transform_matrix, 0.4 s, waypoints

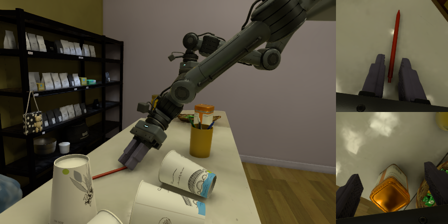R 518 -73 185, 1 10 -99, 62 -78 -7, 94. L 620 367 19, 41 59 -70, 82 -57 0, 24. Base. Camera 419 879 280, 18 -96 -21, -98 -20 6
right matrix: 0.788 0.616 0.013 0.518 0.612 -0.784 0.100 -0.073 0.072 -0.070 -0.995 0.185; gripper: 0.094
left matrix: 0.398 0.821 0.409 0.620 0.571 -0.570 0.591 0.367 0.718 -0.002 -0.696 0.019; gripper: 0.024
base: 0.000 0.000 0.000

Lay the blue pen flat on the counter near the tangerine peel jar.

left matrix: 0.089 0.879 0.469 0.576 0.783 -0.352 0.512 0.335 0.615 0.322 -0.720 0.099
